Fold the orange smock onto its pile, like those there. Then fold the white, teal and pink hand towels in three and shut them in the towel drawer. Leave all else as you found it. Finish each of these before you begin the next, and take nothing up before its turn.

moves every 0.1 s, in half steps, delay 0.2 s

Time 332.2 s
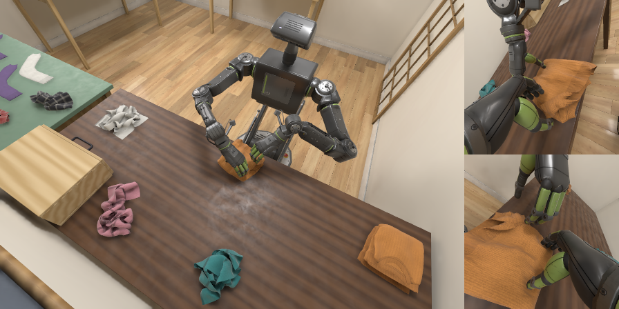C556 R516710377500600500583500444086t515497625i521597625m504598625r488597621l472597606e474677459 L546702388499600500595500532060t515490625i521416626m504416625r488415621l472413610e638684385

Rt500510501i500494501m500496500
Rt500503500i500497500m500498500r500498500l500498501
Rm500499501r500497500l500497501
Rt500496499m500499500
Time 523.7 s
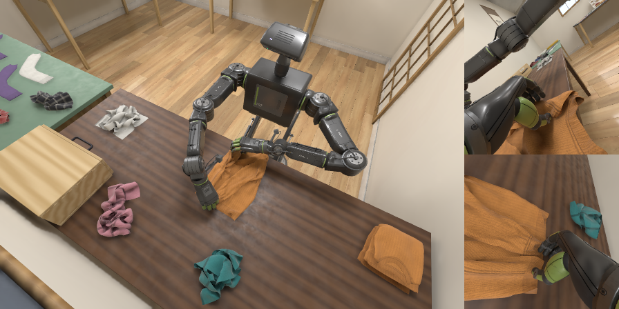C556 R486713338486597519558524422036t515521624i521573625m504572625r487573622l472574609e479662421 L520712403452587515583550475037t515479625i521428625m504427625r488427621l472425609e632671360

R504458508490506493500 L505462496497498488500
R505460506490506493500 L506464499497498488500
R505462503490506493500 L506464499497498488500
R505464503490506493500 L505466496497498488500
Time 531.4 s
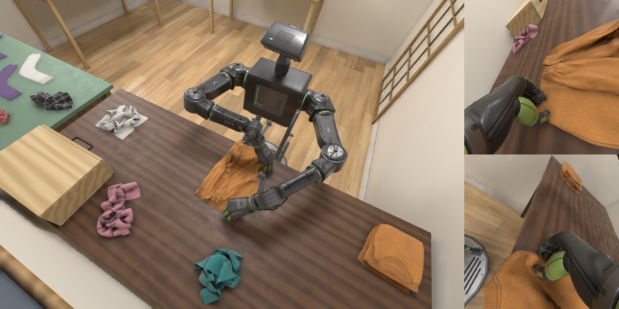C556 R552715384493600506575509434019t515529624i521563626m504563625r487564622l472566609e468656428 L515716324495600500600505501019t515471624i521437626m504438626r488436621l472435609e606660358

Rt500504500i500493500r500495500l500494500 L500508503t500496500i500506500m500505500r500505500l500506500
R498506503t500505500i500493500m500496501r500495500l500494500 Lt501495500i500505500m500504500r500505500l500506500
Rt500506499i500493499m500496500r500495500l500494500 L500506503t501495500i500505500m500504500r500505500l500506500
R498504503t500507499i500492498m500496500r500495500l501494500 Lt501495500i500506499m500505500r500505500l501506500
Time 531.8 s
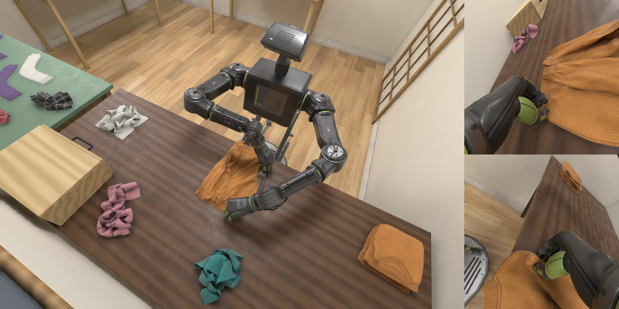C556 R552715384493600506575510434010t515532625i521557626m504558625r487559622l472559609e468656428 L515717324495600500600505501008t514467624i521445625m504444625r488441621l472441609e606660358

Rt501508499i500493498m500496500r500494500l501494500 Lt500495500i500506499m500505500r500505500l501506500
Rt501502500m500496501r500494500l501495500 Lt500494500m500505500r500505500
Rm500496501r500494500 L500508503t501491497i499505498m500502498r500506500
Rm500495500 Lt503474489i498515494m501508496
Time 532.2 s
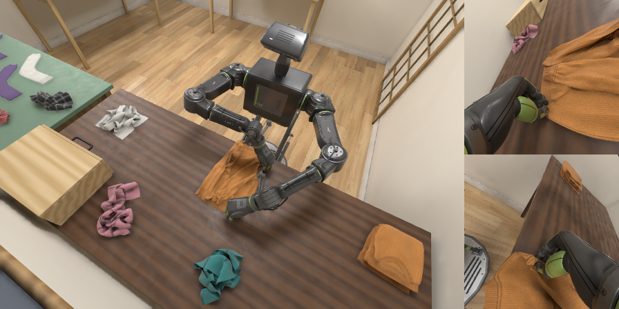C556 R552715384493600507575510434003t514534625i521551626m504553625r487553622l472552610e468656428 L515716324495600500600505501001t515464625i521449626m504449626r488447622l472448610e606660358

Rt500506499i499498499m500499500 L500508503t506460479i497523489m501512494
Rt502522493i498490496m500497498 L499506502t507456474i497526486m501514493
Rt504537483i497482491m501493495 Lt507456475
Rt507547474i497477487m501489493 Li497522488
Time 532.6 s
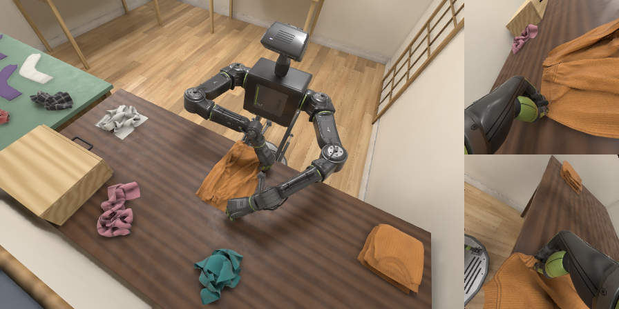C556 R552715383493600507575510434002t515532626i521548625m504549625r487548622l473549610e468656428 L515717324495600500600505501000t514463625i521450626m503450625r488453622l473451610e606660358

Rm501490494 L500506503
Lm499514493
R500504503
hold
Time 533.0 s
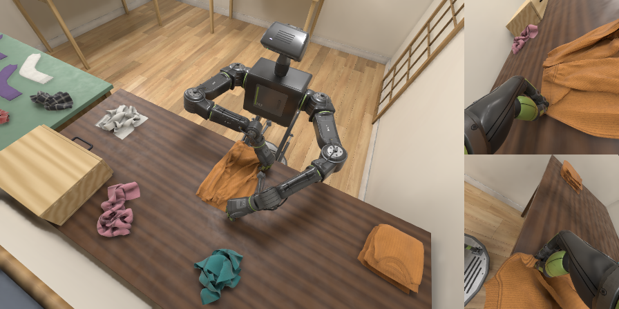C556 R552715384493599507575510434000t514537625i522549625m504549624r487548622l473549610e468656428 L515717324495600500600505501000t514458624i522453624m506450626r488453622l473451610e606660358

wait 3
L502508501
hold
hold
R500506503
hold
R500504503
hold
L500506503
hold
hold
R495494507498500496500 L498496503501500496500
R490482510493500493500 L494486505500500493500
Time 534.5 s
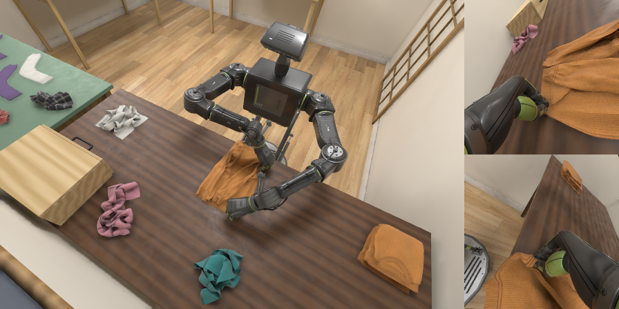C556 R552715384492599507575510434000t515537625i522549625m507550625r487548622l473549610e468656428 L514717324495600500600505501000t514458624i522453624m505451626r488453622l473451610e606660358

R489474512491502491500 L491478506500500490500
R490470510491502491500 L490474507500502490500t507460476m500514492
R490470510491500491500 L490474507500502490500
R490474510493500490500 L491474506499500492500
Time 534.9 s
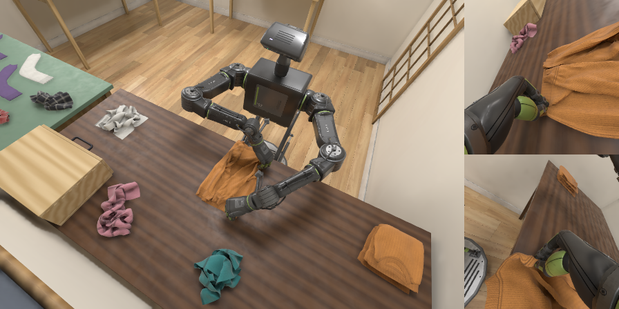C556 R550713385497600503575505434000t515537625i522549625m507550625r487548622l473549610e465656431 L514714324499600500600501501000t514458624i522453624m505451626r488453622l473451610e603658358

R495484507
L499494502
R502498501
hold
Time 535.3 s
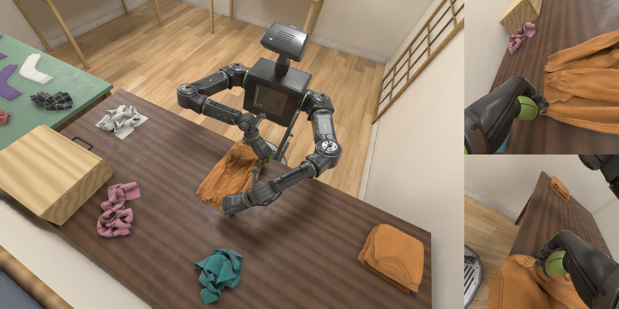C556 R548708386503600498574497433000t515537625i522549625m507550625r487547622l473549610e460656435 L512710325505600500600495501000t513455623i521454624m504449626r488453622l473451610e599655359

hold
hold
hold
hold
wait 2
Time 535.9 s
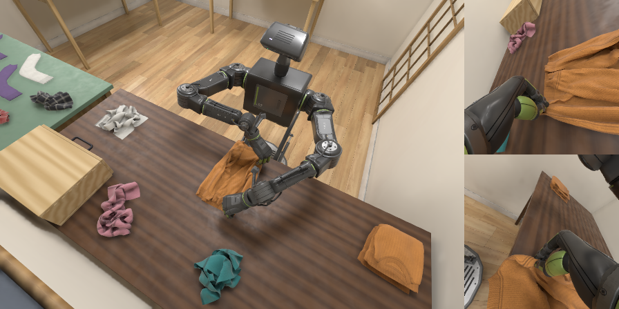C556 R549708386503600498575497433000t515537625i522549625m507550625r487547622l473549610e460656435 L512710325505600500600495501000t513455623i521454624m504449626r488453622l473451610e599655359

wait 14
R493494507493500495500 L492492504500502497500
R485490511490500490500 L484488508500502493500
R480488515489498487500 L477484511499504492500
R481488516489498487500 L479484509499504492500
R482490514491500489500 L480486508500502493500
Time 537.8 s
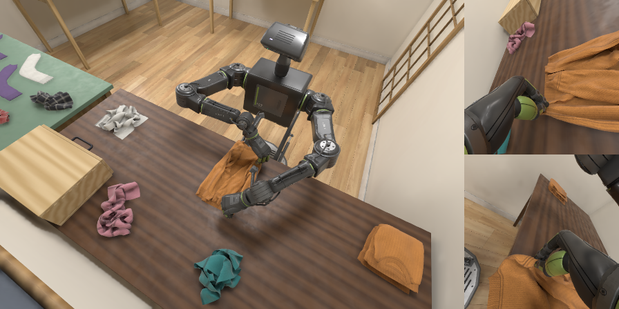C556 R547707387506600495574492434000t515537625i522549625m507550625r487547622l473549610e457657438 L511709325507600500600493500000t513455623i521454624m504449626r488453622l473451610e596654360

R483492513488500489500 L481490509500502493500
R481498516488500486500 L477494511499504492500
R477502518487500483500 L473498513499504492500
R477504518486500482500 L475502514499504492500
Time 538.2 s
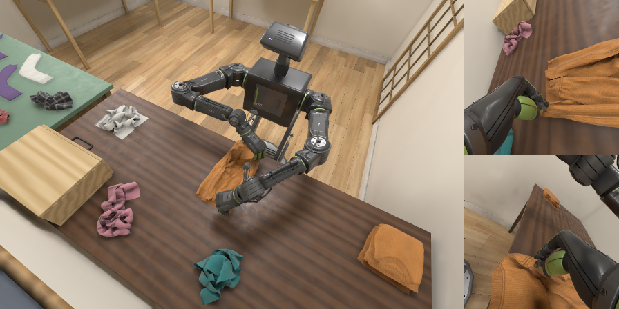C556 R543705389516598485573478436000t515537625i522549625m507550625r487547622l473549610e449662449 L506707327514599500599486497000t513455623i521454624m504449626r488453622l473451610e585653363

R478508516484500484500e471532558 L475506514499506492500
R483512513486500485500e479530549 L479510512499506492500
R489516509489500487500e488530538 L483514513499504494500
R493520507491500489500e493530530 L487516508500504497500
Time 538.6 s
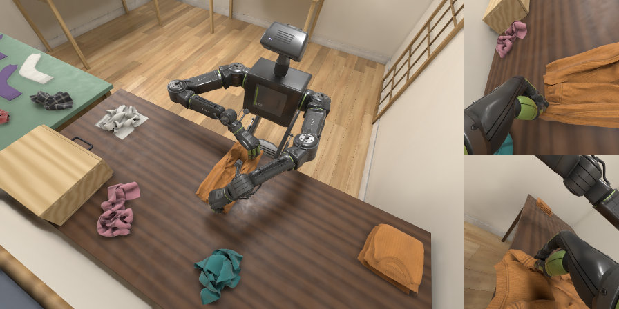C556 R539706392527593476570464438000t515537625i522549625m507550625r487547622l473549610e444668458 L501707329520598499598480494000t513455623i521454624m504449626r488453622l473451610e577654366

R494520508491500491500 L490518507500504497500
R497512505 L493510507500504497500
R500502503498500499500
hold
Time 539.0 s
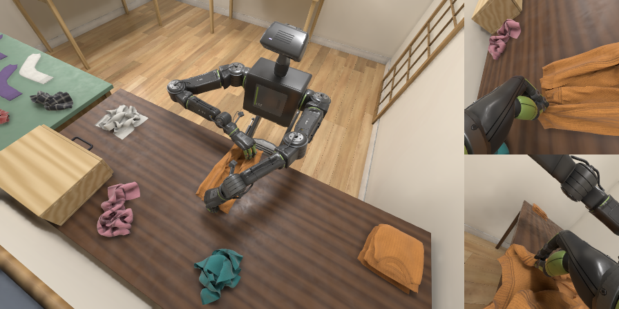C556 R536710393534589469567454441000t515538625i522549625m507550625r487547622l473549610e442674466 L497711331523597498597477491000t513455623i521454624m504449626r488453622l473451610e570657370

hold
hold
hold
L503498502
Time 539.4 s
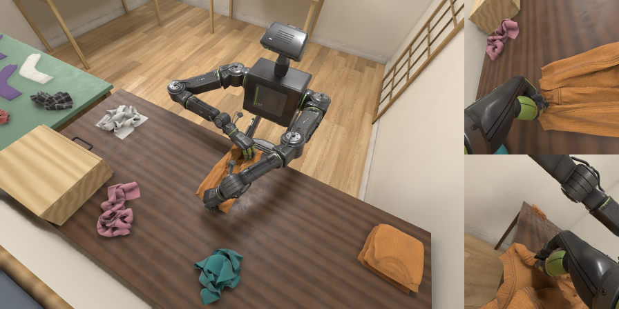C556 R536711394535588469566453442000t515538625i522549625m507550625r487547622l473549610e442675466 L497712332524597498597476490000t513455623i521454624m504449626r488453622l473451610e569658371

R504498501 L504498501
L504498501
hold
hold
hold
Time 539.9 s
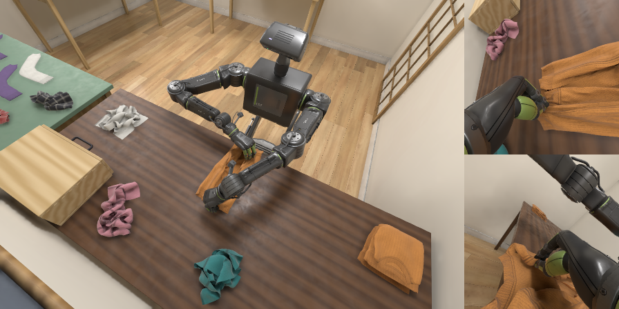C556 R536711393535588469566453442000t515538625i522549625m507550625r487547622l473549610e442675466 L497712332524597498597476490000t513455623i521454624m504449626r488453622l473451610e569657371

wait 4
R499498504500500497500 L500498503
R494498508 L497500505500498503500
R493500510498500499500 L494502508
R493500510497500498500 L495502507499500504500
R493500510498500496500 L494502505499500504500
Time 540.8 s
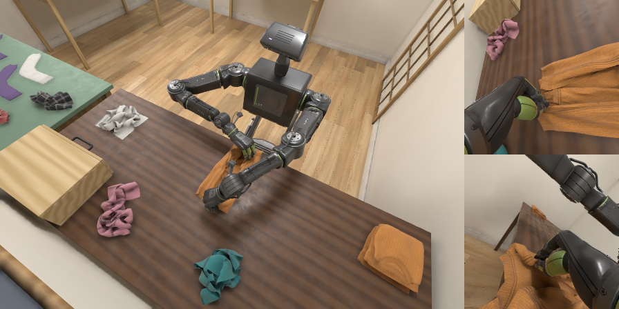C556 R536711394536588468566452442000t515538625i522549625m507550625r487547622l473549610e441675468 L496712332524597498597476491000t513455623i521454624m504449626r488453622l473451610e569658371

R494498508 L495502504499500504500
R497498505 L497500505500500503500
hold
hold
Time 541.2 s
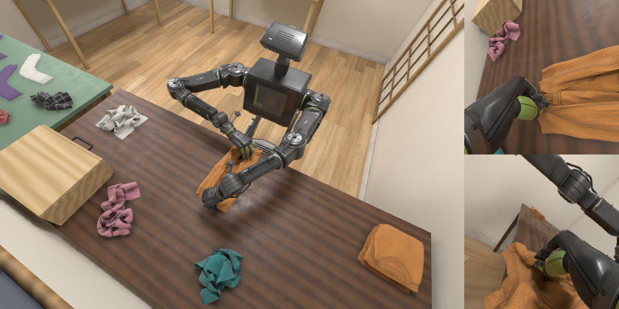C556 R534711396538587467565450442000t515538625i522549625m507550625r487547622l473549610e440675471 L494713333521598498597479491000t513455623i521454624m504449626r488453622l473451610e570658370

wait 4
Rt506541476i496476487 Lt507464479
Rt504530486i498486493m498496497r500506500l498505501 Lt505476488i498511494m501507495r499494501l498494501
Rt501504497i499506500m498510500r499514501l498516501 Lt503502498i500491500m500491498r499486501l497482501
Rt501485500i500519501m499521501r499522500l499524500 Lt502521501i500478501m500483500r499477501l499474500
Rt502481500i503522499m499521501r500516500 Lt501527502i499476500m500485499r500482500l501481499
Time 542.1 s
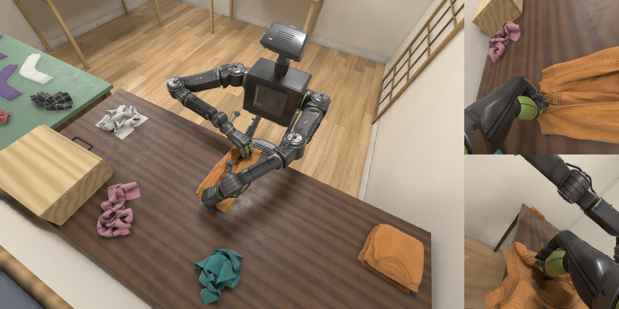C556 R533711396537587467565450442000t513538624i518552626m505552624r487552622l471554610e440674472 L494713333521598498597479491000t514454622i522450625m504446626r487448622l471445610e570658370

Rt501479501i503520499m499516501r501508499l501508499 Lt501528502i499478500m500482499r501491499l502491499
Rt500491500i501509499m499506500r501507499l501505499 Lt500512501i499490500m500491499r501494499l502497499
Rt500499500i500501500m500501500 Lt500502500i500498500m500496500
Lt500497500i500502500
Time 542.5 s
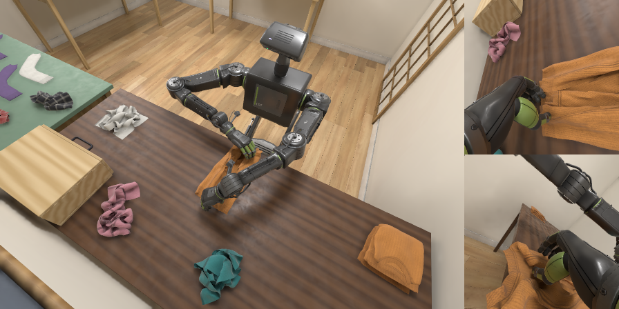C556 R533711396538587467565450443040t515519624i522574625m504573625r487569622l472572610e440674472 L494713333521598498597479491041t515482624i521426625m504426625r487431622l472426610e570658370

Lt500495500i500499500m500499500r500502500l500503500
Lt500492499i500501500m500499500
Lt500488499i500503500m500501500
Lt501490498
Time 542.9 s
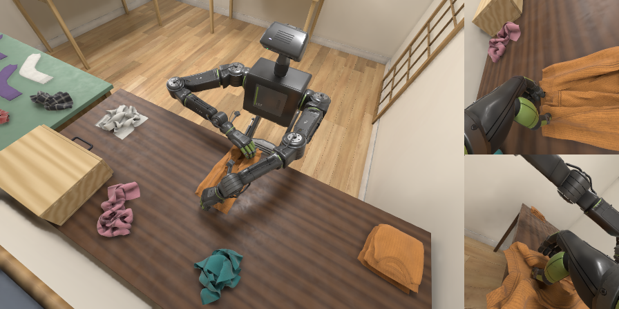C556 R533711396538587467565450443036t515521624i521572625m504573625r487573621l472575609e440674472 L494713333521598498597479491036t515477624i521426625m504426625r488429622l473427609e570658370

Lt500505500i500501500r500497500l500497500
Lt500509501
hold
hold
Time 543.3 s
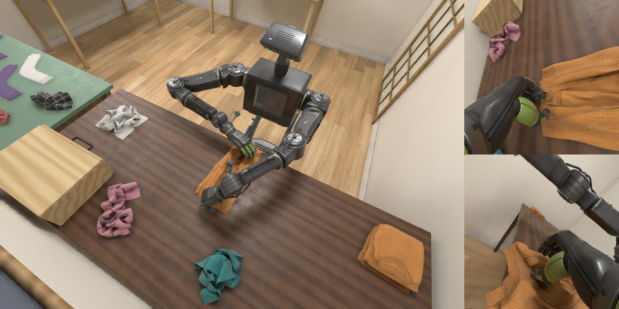C556 R533711396538587467565450443036t515521624i521572625m504573625r487573621l472575609e440674472 L494713333521598498597479491029t516472623i521429625m504427625r488429622l473427609e570658370

hold
hold
R499484502502502504500 L505480503500496507500
R496470502507502507500 L505462506501492513500e545470478
R497462500509502509500 L508454506501490516500e548468478
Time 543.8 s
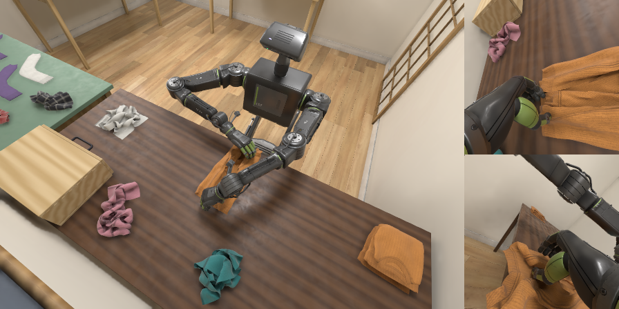C556 R533710396537587468565451442036t515521624i521572625m504573625r487573621l472575609e440674472 L494712333519598498598481492035t515478624i521428625m504428625r488427622l473425609e572657369

R497462500507502510500 L509456509501492516500e546474481
R493462500507504510500 L509456509501492516500e550476484
R489462502509504509500 L513458509501490516500e550476484
R479464502507510507500 L523460509501488516500e560474484
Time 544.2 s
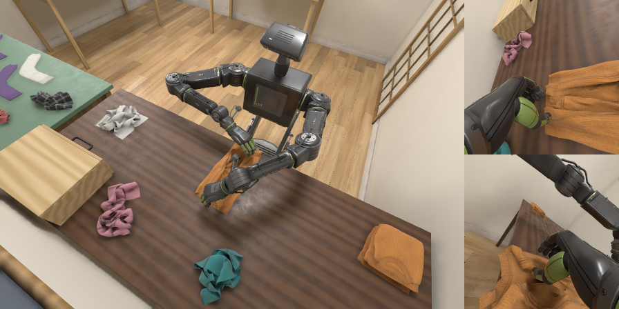C556 R531703396531591472567458438036t515521624i521572625m504573625r487573621l472575609e440667470 L495704335509600499600491498035t515478624i521428625m504428625r488427622l473425609e580652365

R470464501505518506500 L533462509498486516500
R466464503505522503500 L539462511498484516500
R462464502505522503500 L542464513498484516500
R462464502504522505500 L542464513500486514500
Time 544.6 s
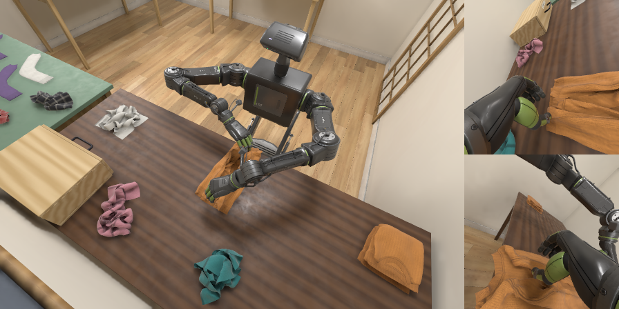C556 R525695397523594474561465428036t515521624i521572625m504573625r487573621l472575609e439659474 L500694337496600499600504509035t515478624i521428625m504428625r488427622l473425609e598644362

R464466502504520505500 L540468514500486514500
R477478501503512502500 L525478510
hold
R500498500
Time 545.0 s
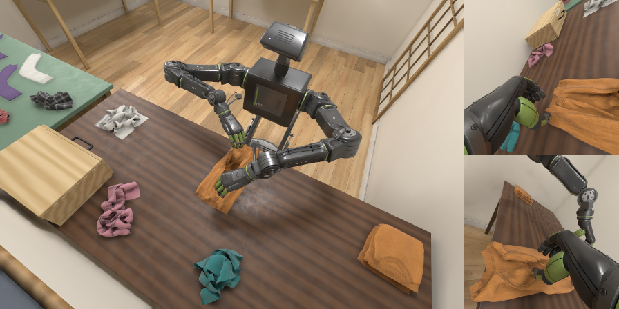C556 R517688397517595474551469420036t515521624i521572625m504573625r487573621l472575609e439655479 L507688339486599497597514518035t515478624i521428625m504428625r488427622l473425609e611639362

hold
hold
hold
B496500500
B486500500
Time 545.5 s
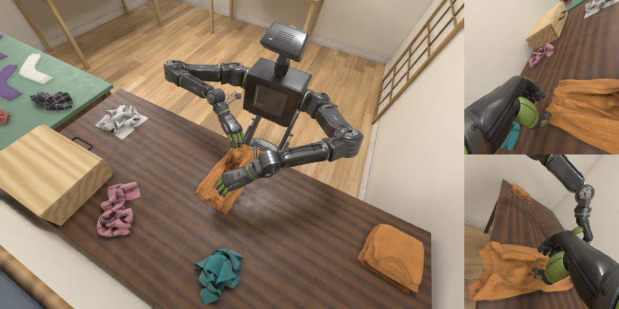C556 R517688397517595474551469420036t515521624i521572625m504573625r487573621l472575609e439655479 L507688339486599498597514518035t515478624i521428625m504428625r488427622l473425609e611639362

B471500500
L507492507 B456500500
B447500500
B442500500
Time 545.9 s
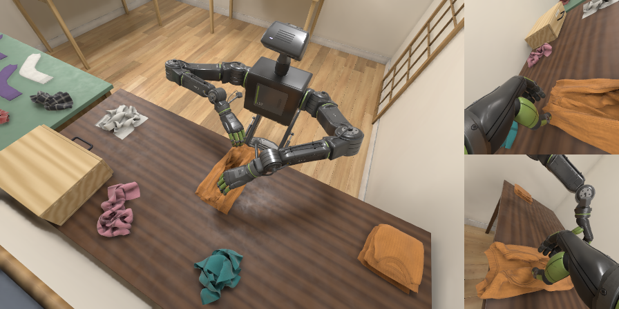C556 R520689403517595474551469420036t515521624i521572625m504573625r487573621l472575609e444655489 L511689345487599498597513518035t515478624i521428625m504428625r488427622l473425609e617639371

B443500500
B449500501
B460500501
B474500500
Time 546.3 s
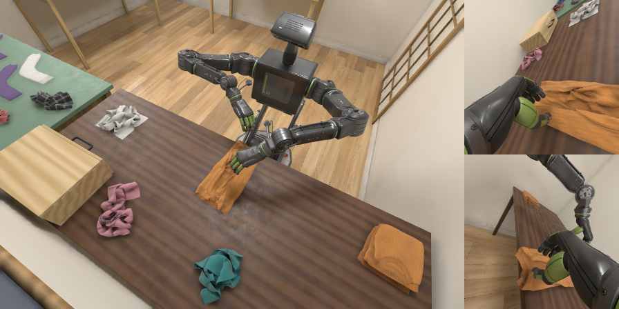C556 R532688424517595474551469420036t515521624i521572625m504573625r487573621l472575609e453655505 L522688366486599497597514518035t515478624i521428625m504428625r488427622l473425609e626639388

B488500500
hold
hold
hold
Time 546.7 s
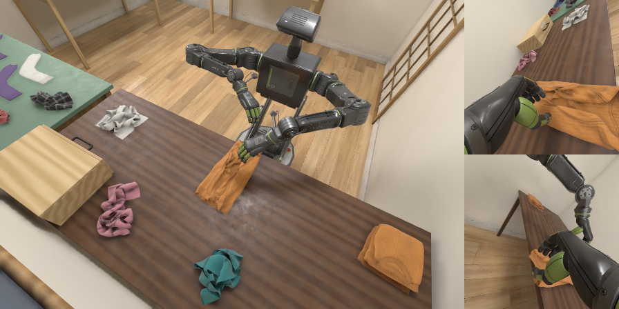C556 R538688435517595474551469420036t515521624i521572625m504573625r487573621l472575609e459655516 L529688377486599497597514518035t515478624i521428625m504428625r488427622l473425609e632640399

hold
hold
hold
hold
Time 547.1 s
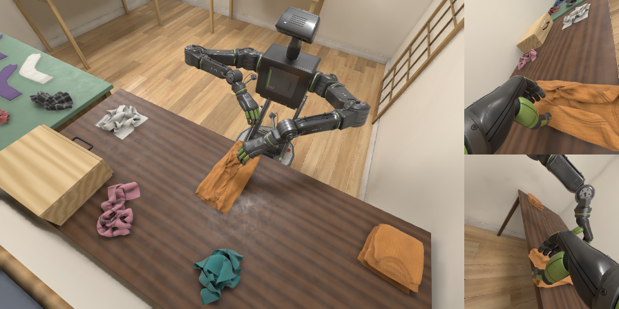C556 R537688433517595474551469420036t515521624i521572625m504573625r487573621l472575609e459655515 L528688376487599498597514518035t515478624i521428625m504428625r488427622l473425609e632639399

hold
hold
R487504498496514499500t500495500i500505500m500505500r500505500l500505500 L523500509497492508500t500505500i500495500m500495500r500495500l500495500
R473508493491526496500t500492500i500508500m500508500r500508500l500507500 L543502519494484515500t500509500i500491500m500492500r500492500l500492500
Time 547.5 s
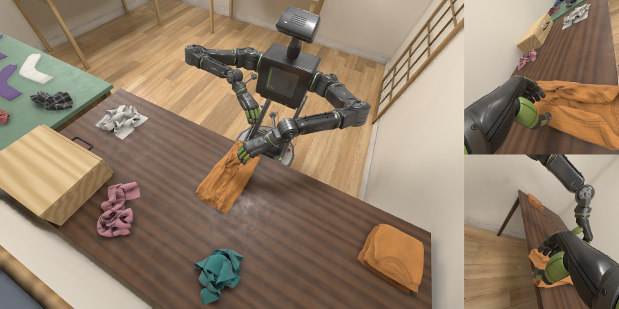C556 R538688434517595474551469420036t515521624i521572625m504573625r487573621l472575609e459655515 L528688376487599497597514518035t515478624i521428625m504428625r488427622l473425609e632639399

R470510491488530496500l500507500 L551500524494480518500t500508500
R470510491488530496500 L550502526496482517500
R468512487488532496500 L547508527497482518500
R472514485488532496500 L543512533497482518500e564526504
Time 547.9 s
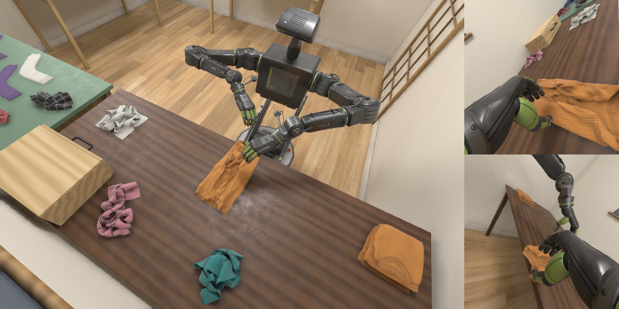C556 R533690432515593466538463415049t515515624i521579625m504579625r487580621l472581609e459658519 L535689379478597492594523527049t515485624i521421625m504421625r487421622l473418609e642636401

R480516480488528499500 L535518544493482517500e559570490
R486518478488526499500 L530524551489480519500e547588487
R490520473486526500500 L525528557488480521500
R491522471486526500500 L522530562488480521500
